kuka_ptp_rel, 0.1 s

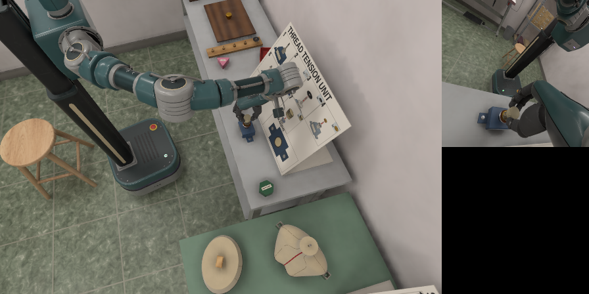R joints 107 60 -122 58 124 -112 -150, 463 -456 891, 0 0 -100, -84 55 0, 17, tips 15 31 125, 24 63 125, 5 64 125, -10 43 56, -22 42 51. Torso joints 595. Base. Camera 190 -891 1690, 16 42 -89, 90 -44 -5

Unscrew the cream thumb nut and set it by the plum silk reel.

PTP_REL {A1 -0.20, A2 0.92, A3 0.72, A4 -0.16, A5 1.51, A6 1.01, A7 4.01}
GRIP(19.6)
SET_index({index_x 0.1, index_y 1.5, index_z 0.3})
SET_middle({middle_x 0.0, middle_y 1.5, middle_z 0.5})
